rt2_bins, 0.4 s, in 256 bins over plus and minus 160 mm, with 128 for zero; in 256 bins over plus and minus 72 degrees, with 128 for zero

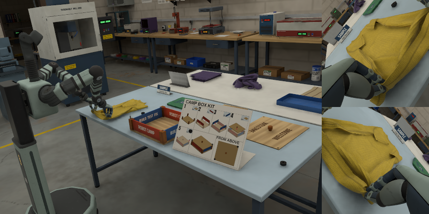R 480 -86 844, -2 10 -100, 98 21 0, 0, tips 13 32 105, 17 41 105, 5 40 106, -11 38 103. L 478 122 842, -3 -10 -99, -98 21 1, 0, tips 12 -32 105, 20 -40 105, 2 -41 106, -10 -38 102. Base. Camera -476 -1947 1613, 58 74 -34, 76 -65 -10

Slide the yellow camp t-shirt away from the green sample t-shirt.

0 121 129 117 129 127 128 255 128 128 128 128 128 128 128 128 128 128 128 128 121 128 117 128 127 128 255 128 128 128 128 128 128 128 128 128 128 128 128 128 128 128
